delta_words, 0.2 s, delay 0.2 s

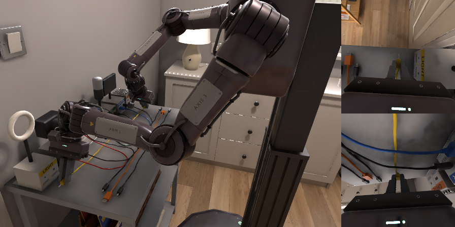R -108 533 1127, 15 81 57, -95 -4 31, 11. L -307 535 575, -12 91 -40, -96 0 28, 11. Base. Camera 567, 2 45 89, 100 -5 0

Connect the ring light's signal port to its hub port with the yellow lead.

R right 110 up 4 near 35 tipnear 6 cw 9 tipleft 10 close 11 L right 70 up 7 near 16 cw 6 close 11 B500500500
